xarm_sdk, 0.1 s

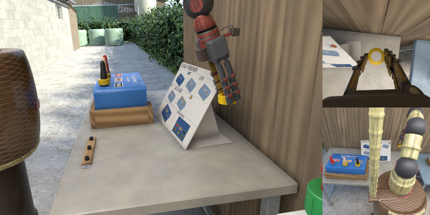R 782 -233 993, 35 1 -94, 4 -100 1, 53. Camera 381 -933 1197, 25 92 -29, 96 -27 -4
arm.set_servo_cartesian([781.7, -233.2, 993.1, 179.6, -20.2, 2.2])
arm.set_gripper_position(344)

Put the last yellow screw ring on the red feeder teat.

arm.set_servo_cartesian([761.2, -173.4, 1018.2, 180.2, -19.7, 6.2])
arm.set_gripper_position(306)
